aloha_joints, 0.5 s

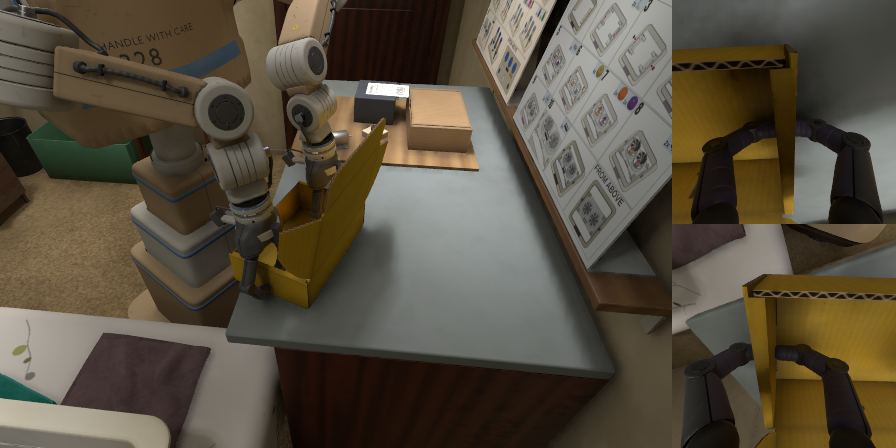R joints 99 7 -118 70 -62 9 53, 496 -147 12, 13 3 -99, -21 98 0, 4, tips 0 -24 130, 0 -3 127. L joints 100 -12 -122 65 -63 12 92, 457 54 3, 13 5 -99, -22 98 2, 5, tips 0 12 128, 0 -10 126. Torso joints 447. Base. Camera 844 -422 535, -46 58 -67, 78 62 1
[1.741, -0.204, -2.132, 1.134, -1.103, 0.215, 1.603, 0.04, 0.000, 0.012, 0.128, 0.000, -0.010, 0.126, 1.731, 0.127, -2.054, 1.223, -1.083, 0.157, 0.933, 0.03, 0.000, -0.024, 0.130, 0.000, -0.003, 0.127, 0.447, 0.000, 0.000, 0.000]

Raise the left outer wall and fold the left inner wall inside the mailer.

[1.745, -0.182, -2.116, 1.167, -1.094, 0.197, 1.614, 0.02, 0.000, 0.012, 0.130, 0.000, -0.011, 0.128, 1.727, 0.126, -2.052, 1.227, -1.080, 0.153, 0.938, 0.00, 0.000, -0.008, 0.123, 0.000, -0.024, 0.105, 0.447, 0.000, 0.000, 0.000]
